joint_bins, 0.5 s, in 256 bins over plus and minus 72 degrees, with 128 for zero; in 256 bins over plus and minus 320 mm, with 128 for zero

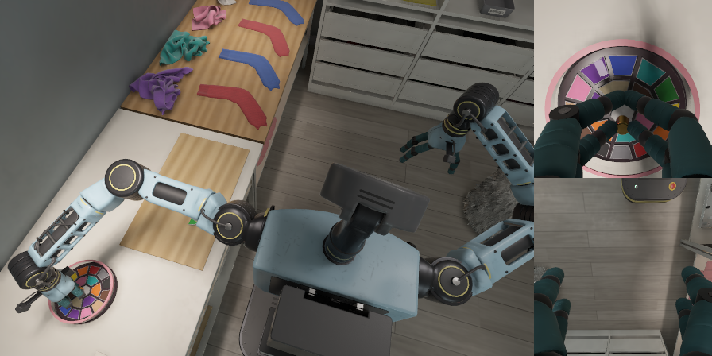R joints 105 52 -72 106 -71 115 150, 412 -212 1091, 0 0 -100, 0 100 0, 112, tips 19 -66 131, 19 66 131, -19 66 131, -19 -66 131. L joints 124 78 76 76 -102 -68 94, -178 676 840, -9 4 -99, 38 92 0, 0, tips 19 6 128, 19 -4 128, -19 -13 130, -19 12 130. Torso joints 629. Base. Camera -174 102 1791, 49 12 -86, 28 -96 2

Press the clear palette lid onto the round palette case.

128 128 128 128 128 128 128 255 128 128 128 128 128 128 128 128 128 128 128 128 129 129 130 127 127 131 128 0 128 128 128 128 128 128 128 128 128 128 128 128 128 128 128 128
